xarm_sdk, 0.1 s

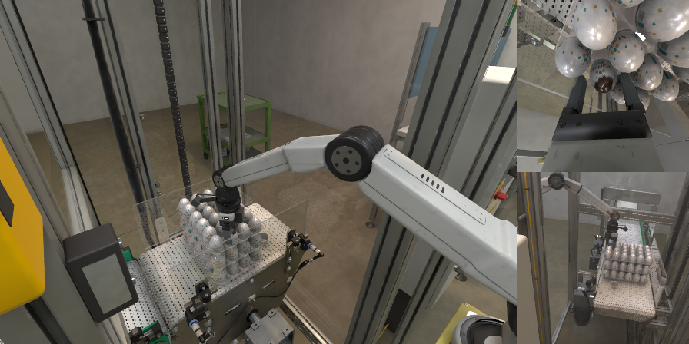R 685 144 184, 0 0 -100, 71 -70 0, 51. Camera 182 425 703, 69 -53 -48, -61 -79 0
arm.set_servo_cartesian([685.5, 143.6, 184.1, -179.9, -0.3, 45.2])
arm.set_gripper_position(637)

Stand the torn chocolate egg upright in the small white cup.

arm.set_servo_cartesian([685.5, 143.6, 178.1, -179.9, -0.3, 45.2])
